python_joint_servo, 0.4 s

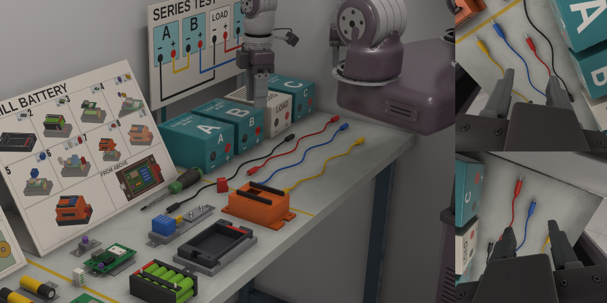R joints 0 29 24 107 -10 20 57, 410 -204 165, 0 -6 -100, -74 -67 4, 47. L joints -1 26 16 124 -1 14 65, 361 184 186, -1 0 -100, 89 -45 -1, 47. Torso joints 854. Base. Camera -736 1294 744, 67 -62 -40, -68 -74 1
right.servo_j([0.006, 0.510, 0.424, 1.867, -0.172, 0.347, 0.994])
right.gripper.move(0.047)
left.servo_j([-0.019, 0.452, 0.285, 2.158, -0.019, 0.253, 1.141])
left.gripper.move(0.047)
torso.move(0.854)
base.move(0.000, 0.000, 0.000)

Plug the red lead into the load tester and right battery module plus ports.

right.servo_j([0.020, 0.627, 0.444, 1.729, -0.241, 0.341, 1.273])
right.gripper.move(0.040)
left.servo_j([-0.015, 0.560, 0.355, 2.106, -0.037, 0.126, 1.458])
left.gripper.move(0.040)
